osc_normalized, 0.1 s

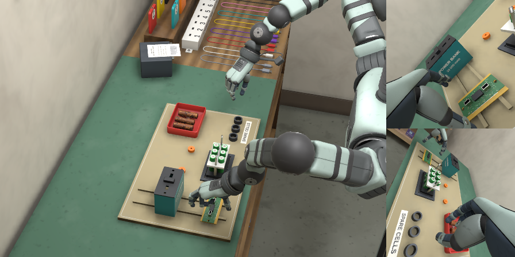R 463 -196 998, -1 0 -100, 58 81 0, 13, tips 12 22 104, 13 57 106, 6 37 62, -8 34 55. L 462 198 920, 2 -6 -100, -100 -4 -2, 81, tips 13 10 103, 19 -89 104, 5 -87 106, -8 -34 55. Base. Camera 265 1357 2236, 16 -73 -66, -97 -23 2

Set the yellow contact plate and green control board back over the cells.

[0.000, 0.000, 0.000, 0.000, 0.000, 0.000, 0.70, 0.000, 0.000, 0.000, 0.000, 0.000, 0.000, 0.000, 0.000, 0.000, 0.000, 0.000, 0.000, 0.000, 0.000, 0.000, 0.000, 0.000, 0.000, -1.00, 0.000, 0.000, 0.000, 0.000, 0.000, 0.000, 0.000, 0.000, 0.000, 0.000, 0.000, 0.000, 0.000, 0.000, 0.000]
